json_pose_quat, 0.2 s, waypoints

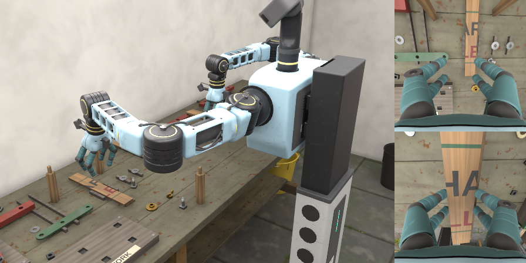R 387 -115 949, 0 0 -100, -1 -100 0, 44, tips 19 -28 130, 19 32 131, -19 32 131, -19 -28 131. L 457 434 971, 23 -7 -97, 0 -100 7, 48, tips 19 32 131, 19 -32 131, -19 -32 131, -19 33 131. Base. Camera -452 1122 1593, 55 -72 -42, -80 -60 -1
{"right": {"position": [0.387, -0.115, 0.949], "rotation": [0.001, 1.000, -0.003, 0.001], "gripper": 0.044, "thumb": [0.019, -0.028, 0.130], "index": [0.019, 0.032, 0.131], "middle": [-0.019, 0.032, 0.131], "ring": [-0.019, -0.028, 0.131]}, "left": {"position": [0.457, 0.434, 0.971], "rotation": [0.036, 0.993, 0.002, 0.115], "gripper": 0.048, "thumb": [0.019, 0.032, 0.131], "index": [0.019, -0.032, 0.131], "middle": [-0.019, -0.032, 0.131], "ring": [-0.019, 0.033, 0.131]}, "base": [0.000, 0.000, 0.000]}

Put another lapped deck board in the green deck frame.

{"right": {"position": [0.385, -0.115, 0.950], "rotation": [0.001, 1.000, -0.003, 0.002], "gripper": 0.029, "thumb": [0.019, -0.014, 0.126], "index": [0.019, 0.009, 0.125], "middle": [-0.019, 0.009, 0.125], "ring": [-0.019, -0.005, 0.124]}, "left": {"position": [0.455, 0.434, 0.972], "rotation": [0.036, 0.993, 0.002, 0.116]}, "base": [0.021, -0.012, -0.002]}
